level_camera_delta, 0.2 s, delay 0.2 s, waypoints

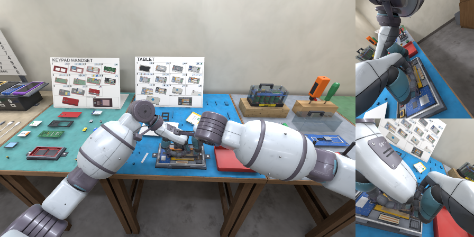R 79 531 482, -8 100 1, 17 1 98, 0, tips 24 45 134, 27 70 136, 9 56 78. L -1 542 457, 7 100 -1, -100 7 3, 0, tips 24 -48 131, 29 -64 133, 9 -56 79. Base. Camera 557, 0 60 80, 100 0 0

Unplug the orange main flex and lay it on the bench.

R500502502500499499500t500505498i500495498m500499501 L500515500499500500501t501495499i500504499m500500500 B500500500
